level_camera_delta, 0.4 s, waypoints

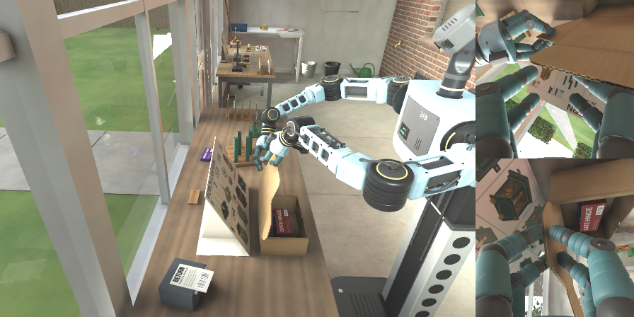R 116 678 1057, -13 78 -61, 98 1 -20, 4, tips 19 -18 130, 19 2 129, -19 9 131, -19 -7 129. L 121 549 951, -32 75 58, -26 52 -81, 36, tips 19 26 131, 19 -26 131, -19 -26 131, -19 26 131. Base. Camera 864, 1 51 86, 100 -2 0

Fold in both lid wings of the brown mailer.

R498499501500501498496t500514495i500485490m500476486r500519490 L533535500501501523501t500500500i500500500m500500499r500500500 B500500500
